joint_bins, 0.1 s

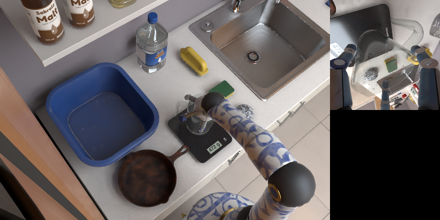R joints -3 1 -16 121 -19 39 44, 459 -147 135, 29 -28 -91, 65 -64 40, 133, tips 0 -78 148, 62 37 149, -62 37 149. Torso joints 519. Camera 157 349 1188, 32 -32 -89, -62 -78 6

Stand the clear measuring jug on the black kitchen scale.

128 128 128 128 128 128 128 255 128 126 127 131 129 128 124 130 128 128
